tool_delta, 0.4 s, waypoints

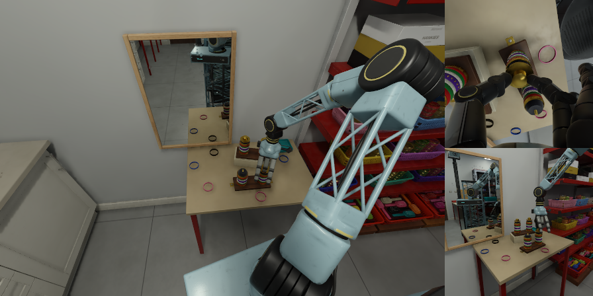R 232 803 668, -2 100 -5, -32 -5 -95, 25, tips 0 -24 175, 30 108 169, 0 24 178, -30 109 169. Base. Camera 956, 0 71 71, 100 0 0

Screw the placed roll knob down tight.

R500498500500496599486t500515495i500489507m500474490r500492504 B500500500
